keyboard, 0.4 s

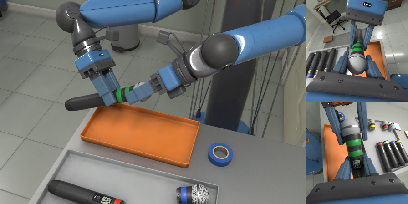R -99 516 539, 46 68 -57, -34 -46 -82, 35. L -41 494 527, -82 57 1, 34 46 82, 47. Camera 645, 0 70 71, 100 0 0

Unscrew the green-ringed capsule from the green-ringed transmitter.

R> x10 L> d3 r1 w3 i42 q18 l8 x10
